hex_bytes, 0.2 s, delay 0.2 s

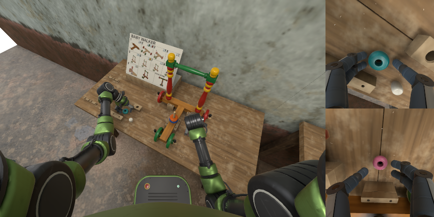R 168 790 346, -1 100 -2, -32 -3 -95, 47, tips 0 -33 145, 12 31 147, -12 31 146. L -270 823 505, -3 100 -1, 100 3 -4, 54, tips 0 36 146, 12 -35 147, -12 -35 146. Base. Head 0 57. Camera 841, 0 84 54, 100 0 0

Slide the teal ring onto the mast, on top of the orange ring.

800800800800800800A11800800800800800800800800800800800800800800800B028007E1800800827801800827801800800800800800
